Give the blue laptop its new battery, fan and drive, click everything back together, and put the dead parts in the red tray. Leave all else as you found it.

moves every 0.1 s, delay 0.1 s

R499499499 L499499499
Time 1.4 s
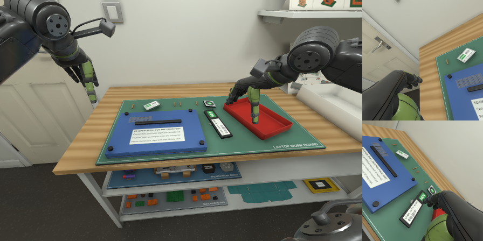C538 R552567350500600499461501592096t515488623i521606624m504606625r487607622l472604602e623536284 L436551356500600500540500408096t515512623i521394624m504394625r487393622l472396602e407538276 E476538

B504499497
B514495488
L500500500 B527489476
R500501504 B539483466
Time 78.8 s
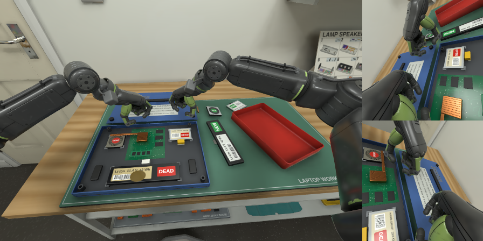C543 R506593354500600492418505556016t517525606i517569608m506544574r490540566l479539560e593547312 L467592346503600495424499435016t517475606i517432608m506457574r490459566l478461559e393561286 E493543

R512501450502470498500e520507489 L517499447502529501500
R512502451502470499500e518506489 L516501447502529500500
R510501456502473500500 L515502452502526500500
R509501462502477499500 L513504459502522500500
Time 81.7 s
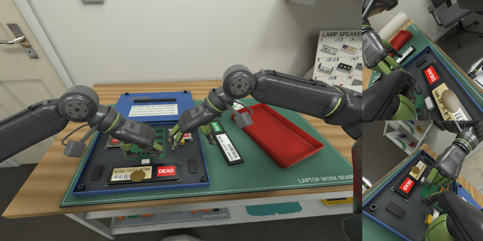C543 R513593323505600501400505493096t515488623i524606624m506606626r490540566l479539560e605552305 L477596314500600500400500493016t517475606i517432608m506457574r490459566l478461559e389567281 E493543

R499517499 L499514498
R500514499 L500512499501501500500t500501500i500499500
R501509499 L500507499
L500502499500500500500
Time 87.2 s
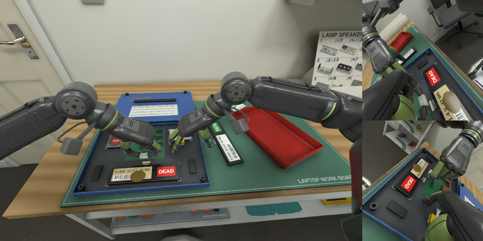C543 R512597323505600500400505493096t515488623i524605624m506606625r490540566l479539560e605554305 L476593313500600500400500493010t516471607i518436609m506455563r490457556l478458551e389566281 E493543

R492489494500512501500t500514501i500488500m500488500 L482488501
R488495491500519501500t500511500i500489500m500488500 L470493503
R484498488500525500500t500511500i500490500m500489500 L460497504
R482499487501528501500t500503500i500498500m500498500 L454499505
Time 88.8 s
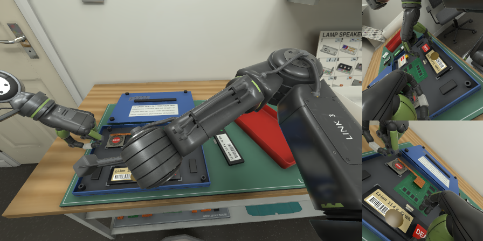C543 R485593305500600500486500599056t515511625i524583626m506583625r490540566l478539560e556535319 L436589318500600500400500493010t516471607i518436609m506455563r490457556l478458551e376563260 E493543

Re491493497
R501500499500501501500 L502499500
hold
R501499499500500500500
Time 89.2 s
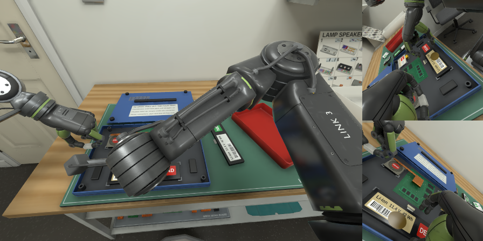C543 R484594304500600500493499600056t515511625i524583626m506583625r490540566l478539560e551532318 L436589318500600500400500493010t516471607i518436609m506455563r490457556l478458551e376563260 E493543

hold
R500500499
R501506500
R501512500499500500500
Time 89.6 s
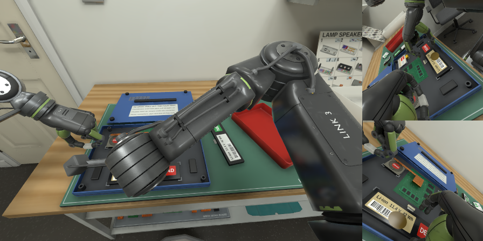C543 R484594304500600500493500600056t515511625i524583626m506583625r490540566l478539560e551532318 L436589318500600500400500493010t516471607i518437609m506455563r490457556l478458551e376563260 E493543

R501513500
R501511500 Lt502491496
R501507499
hold
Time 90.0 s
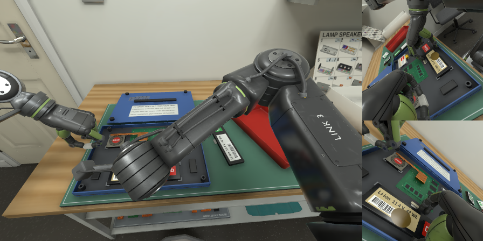C543 R484600304500600500493500600057t515511625i524583625m506582625r490540566l478539560e550535318 L436589318500600500400500493010t517471607i518437609m506455563r490457556l478458551e376563260 E493543

hold
Rt500506500i500495500m500495500
hold
Rt500501500
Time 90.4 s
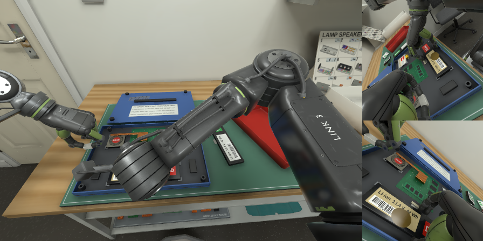C543 R484600304500600500493500600055t515512625i524582626m506581625r490540566l478539560e550536319 L436589318500600500400500493010t518471607i518437609m506455563r490457556l478458551e376563260 E493543

Ri500495500m500495500
Ri500495500m500495500
Rm500495500
Ri500495500m500501500
Rt500501500i500494500
hold
Ri500494500
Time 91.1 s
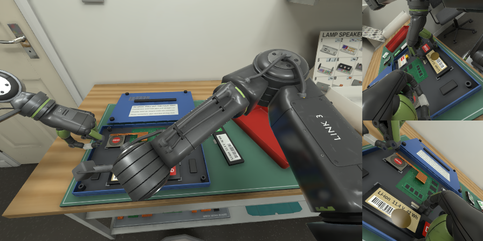C543 R484599304500600500493500600052t515511625i524577626m506577625r490540566l478539560e550535319 L436589318500600500400500493010t518471607i518437609m506455563r490457556l478458551e376563260 E493543

Ri500493500
Ri500493499
Rt500501500i500492499
Ri500492499
Rt501508499i500495499m500497499
Rt502522497i499489498m500490498r500500498l501501498
Rt503534493i498482496m500485496r500500497
Rt503535492i498480495m500485496l501500497
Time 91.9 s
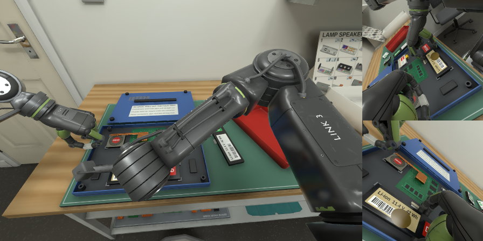C543 R484600304500600500493500600048t515512624i524575626m506575625r490540565l479539559e550535319 L436589318500600500400500493010t518471607i518437609m506455563r490457556l478458551e376563260 E493543

Rt503536491i498478494m499483495r500500497l500500498
Rr500500497l500500498
Rl501500498
Ri498479495m500484495r500500497l501501498
hold
R501500498r500501497l500500498
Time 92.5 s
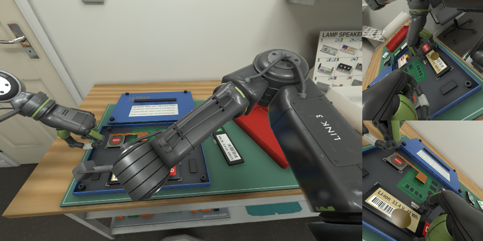C543 R484600304500600500493500600046t515513624i524574626m506574625r490540560l479540554e550535319 L436589318500600500400500493010t518471607i518437609m506455563r490457556l478458551e376563260 E493543

hold
R501499498r500501498l500500498
R501498498
R501493499500500503500
R502487499500499505500r499501499l500501499
R506479501500497504500
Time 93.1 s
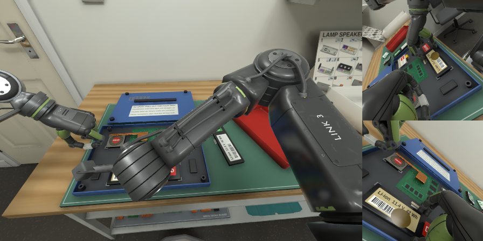C543 R484599304499600500493500600046t515513625i524574626m506574625r490541557l479540552e551535318 L436589318500600500400500493010t518471607i518437609m506455563r490457556l478458551e376563260 E493543

R510475504499495502500
R519479512500489501500
R529488519500484501500
R536494525500480501500e574510489
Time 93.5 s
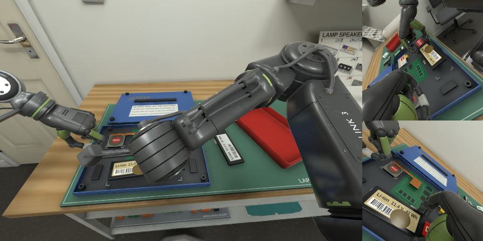C543 R487591306495600499487500599046t515513625i524574626m506574625r490542556l478541551e563532318 L436589318500600500400500493010t518471607i518437609m506455563r490457556l478458551e376563260 E493543

R540497527500478501500e578515480
R543499524500477500500e577519472
R546499520500477500500e572519463
R548499517500477500500
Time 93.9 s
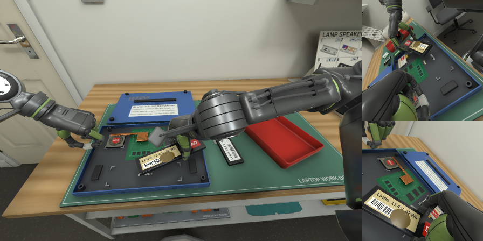C543 R505589318495600497454500589046t515513625i524574626m506574625r490542556l478541551e596539310 L436589318500600500400500493010t518471607i518437609m506455563r490457556l478458551e375563260 E493543

R548499516500477500500 Lt499491496i502511494
R547499516500477500500
R546498517501477500500
R545498518501477500500
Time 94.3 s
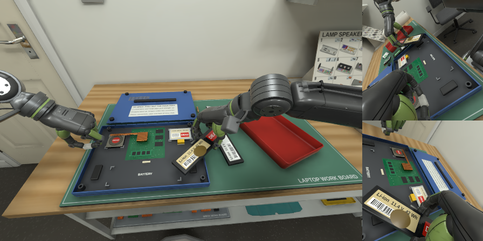C543 R526590325497600495426501568046t515513625i524574626m506574625r490542556l478541551e619547291 L436589318500600500400500493010t517471607i518437609m506455563r490457556l478458551e375563260 E493543

R543499519500477500500
R543499519500477500500
R543499519501477499500
R543499519501477499500e500502500
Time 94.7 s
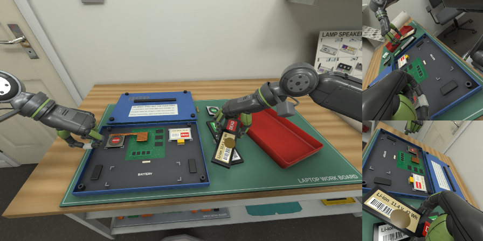C543 R545590334498600494408500539046t515513625i524574626m506574625r490542556l478541551e626551281 L436589318500600500400500493010t516471607i518437609m506455563r490457556l478458551e375563260 E493543

R543499519500476500500e497499505
R542499520500476500500
R542499520501477499500
R542500520501478499500
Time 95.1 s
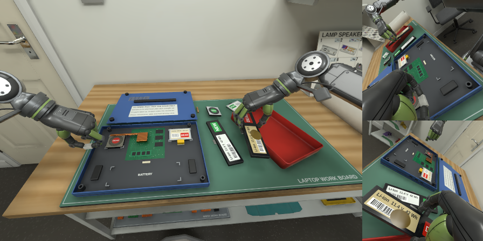C543 R565590342499600494400500505046t515513625i524574626m506574625r490542556l478541551e625552283 L436589318500600500400500493010t516471607i518437609m506455563r490457556l478458551e375563260 E493543

R541499519500478499500
R536499517500480499500
R530499515501483498500
R522499510501488498500
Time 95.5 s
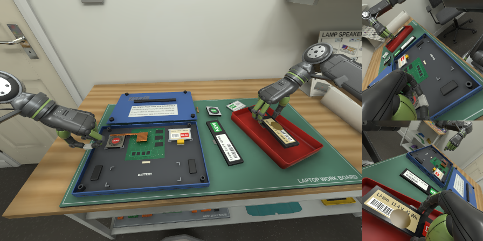C543 R582591351501600494403499474046t515513625i524574626m506574625r490542556l478541551e619553292 L436589318500600500400500493010t516471607i518437609m506455563r490457556l478458551e375563259 E493543

R514498506500492498500e489493511
R506498503500495499500e492495508
R501497501500498499500 Le499499499
R500498499
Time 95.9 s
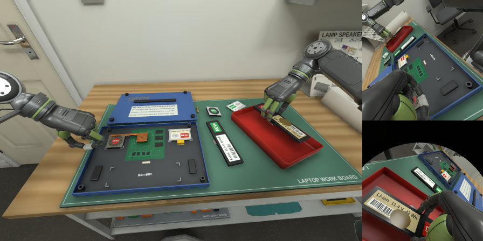C543 R590591354502600495408500461046t515513625i524574626m506574625r490542556l478541551e614551297 L436589318500600500400500493010t516471607i518437609m506455563r490457556l478458551e375563259 E493543

hold
hold
hold
R498504498500501500500
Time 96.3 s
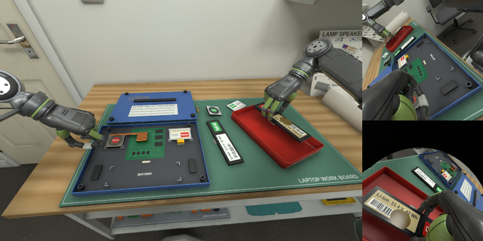C543 R590590354503600495408501461046t515513625i524574626m506574625r490542556l478541551e614550297 L436589318500600500400500493010t516471607i518437609m506455563r490457556l478458551e375562259 E493543

R498510498
R499516498500501500500
R499519499
R499517499
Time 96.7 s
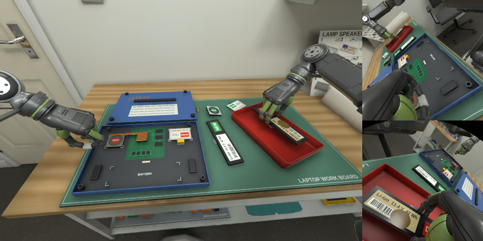C543 R589595354503600495408500462046t515513625i524574626m506574625r490542556l478541551e615552296 L436589318500600500400500493010t516471607i518437609m506455563r490457556l478458551e375562259 E493543

R500511499 Lt501491495
R500504499
hold
hold
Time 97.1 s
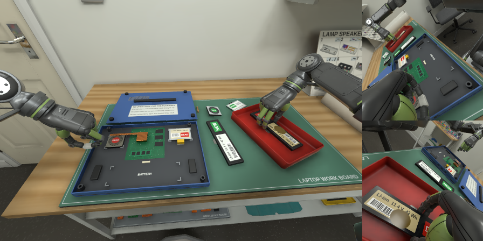C543 R589601354503600495407500462046t515513625i524574626m506574625r490542556l478541551e615555296 L436589318500600500400500493010t517471607i518437609m506455563r490457556l478458551e375562259 E493543

Rt504536490r500501500
hold
R499500499
R499502499
R500502499
hold
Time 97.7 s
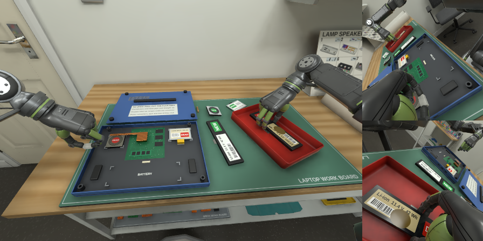C543 R589602354503600495408500462046t515513624i524574626m506574625r490543556l478541551e615555296 L436589318500600500400500493010t517471607i518437609m506455563r490457556l478458551e375562259 E493543

R500501500500500499500
hold
hold
R500498499500500500500
hold
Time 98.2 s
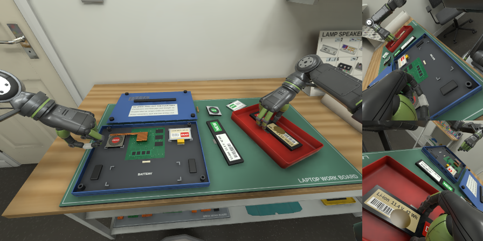C543 R589602354503600495408500462046t515513624i525574626m507574625r490543556l478541551e615555296 L436589318500600500400500493010t517471607i518437609m506455563r490457556l478458551e375562260 E493543

hold
hold
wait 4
Rt503526495i498485497m499489497
Rt501508499i499496499m500497499
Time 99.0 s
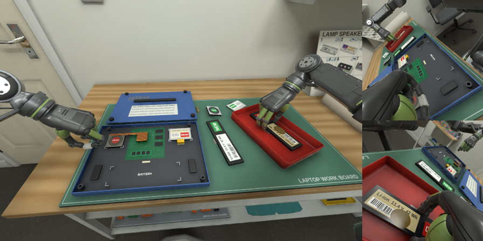C543 R589602354502600495408500462046t515513624i524574626m507574625r490543556l478541551e615555296 L436589318500600500400500493010t517471607i518437609m506455563r490457556l478458551e375562259 E493543

Rt500499500i500501500m500501500
Rt500497500i500503500m500503500
Rt500496500i500506500m500505500
Rt500495499i500511499m500509500r500498504l501498502
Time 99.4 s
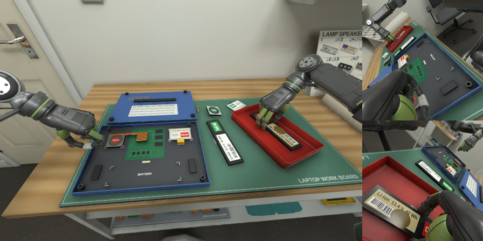C543 R589602354502600495408500462052t516510624i524576626m506577625r490543556l478541551e615555296 L436589318500600500400500493010t517471607i518437609m506455563r490457556l478458551e375562259 E493543

Rt499499500i500507499m500506500r500499503l500498505
Rt499501500r500498507
Rt500503500i499499500
Rr500500504l501500502
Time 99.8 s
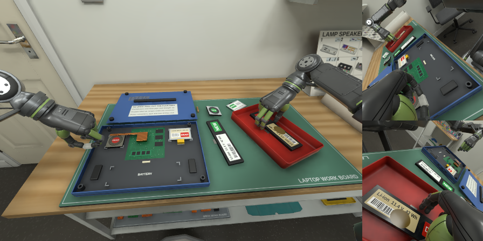C543 R589602354503600495408500462061t515508624i524584625m506583625r490541562l478539556e615555296 L436589318500600500400500493010t517471607i518437609m506455563r490457556l478458551e375562259 E493543

R500498499r500500502
R500494499r500500502l501500502
R499486499
R497476498l500500502
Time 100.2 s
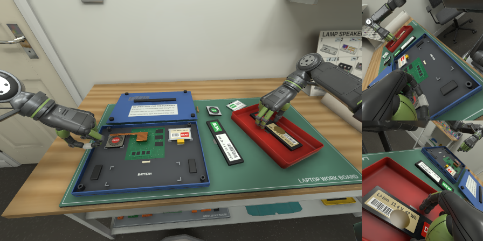C543 R589600354503600495408500462059t515510624i523583625m506583625r490540565l479539558e615555296 L436589318500600500400500493010t517471607i518437609m506455563r490457556l478458551e375562259 E493543

R491471497501501500500
R476478493501503500500
R462488489501504500500
R454495488501504501500e504498495
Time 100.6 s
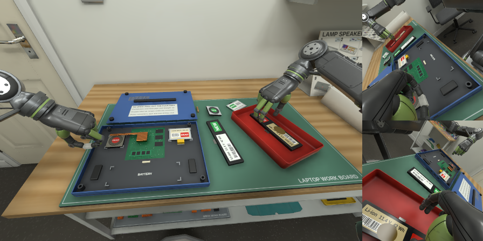C543 R582590352503600496406501465059t515510624i523583625m506583625r490540566l478539559e616552295 L436589318500600500400500493010t517471607i518437609m506455563r490457556l478458551e375562259 E493543

R453498488502504501500
R453499488502505501500
R452500488502505501500
R453500488502504501500
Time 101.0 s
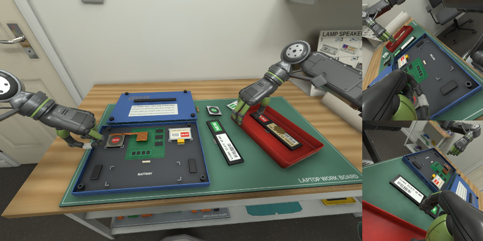C543 R561590348502600498404501471059t515510624i523583625m506583625r490540566l478539559e617551294 L436588318500600500400500493010t517471607i518437609m506455563r490457556l478458551e375562259 E493543

R455501488501504501500e495498505
R462505490501504502500
R471509492501503501500
R484513495
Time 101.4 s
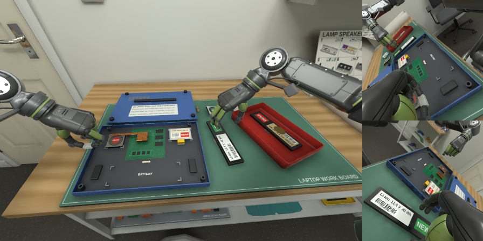C543 R543592343501600500403501477059t515510624i523583625m506583625r490540566l478539559e615551297 L436589318500600500400500493010t517471607i518437609m506455563r490457556l478458551e375562259 E493543

R494511498501501501500
R499506499
hold
hold
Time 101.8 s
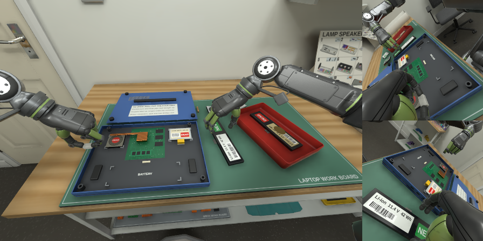C543 R539596343500600501402500478059t515510624i523583625m506583625r490540566l478539559e614553297 L436589318500600500400500493010t517471607i518437609m506455563r490457556l478458551e375562259 E493543

R501500499i500501500m500501500
R501506499t500496500i500504500m500505500
R501513499499499500500
R501516499
R500514499
